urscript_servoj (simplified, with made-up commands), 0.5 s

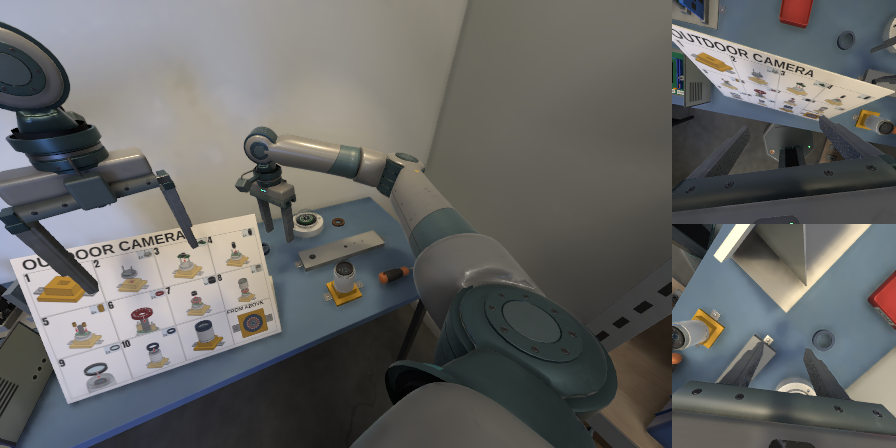R joints 85 48 -74 100 89 -103 -51, 612 -306 131, -1 0 -100, 98 21 -1, 74. L joints 113 14 -86 97 -67 97 -95, 522 -19 288, 0 0 -100, 0 -100 0, 128. Torso joints 677. Base. Camera 119 -63 557, 57 -56 -60, -70 -72 0
right: servoj([1.4909, 0.8458, -1.2867, 1.7443, 1.5615, -1.8040, -0.8917])
right: rq_move(107)
left: servoj([1.9681, 0.2437, -1.4965, 1.6955, -1.1671, 1.6855, -1.6516])
left: rq_move(0)
set_torso([0.677])
set_base([0.000, 0.000, 0.0000])

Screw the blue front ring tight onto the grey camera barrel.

right: servoj([1.4569, 0.6282, -1.3299, 1.3435, 1.4345, -1.7127, -1.4313])
left: servoj([1.9701, 0.2421, -1.4954, 1.6951, -1.1652, 1.6862, -1.6499])
set_base([0.000, 0.000, 0.0001])
